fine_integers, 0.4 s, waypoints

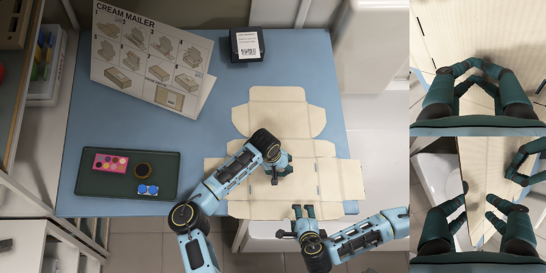R 381 -9 888, 70 0 -71, 71 1 70, 30, tips 19 -24 132, 19 22 131, -19 22 131, -19 -24 132. L 534 42 874, 1 -35 -94, -1 94 -35, 0, tips 18 0 128, 19 -9 131, -19 -8 131, -19 1 128. Base. Camera 59 277 2159, 41 1 -91, 3 -100 0
38085,-915,88771,17579,17670,7239,2983,1859,-2404,13150,1857,2199,13129,-1857,2199,13128,-1857,-2410,13176,53381,4223,87365,-166,30864,-5544,0,1827,-30,12776,1857,-918,13116,-1857,-817,13090,-1857,72,12755,0,0,0

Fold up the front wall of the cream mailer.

39928,-908,92222,17580,17676,7241,2743,1859,-2112,13076,1857,2231,13136,-1857,2231,13136,-1857,-2129,13097,53280,4095,86501,-163,30954,-5462,0,1857,-1640,11771,1857,2468,10825,-1857,2468,10885,-1857,-2486,11042,-2,7,0
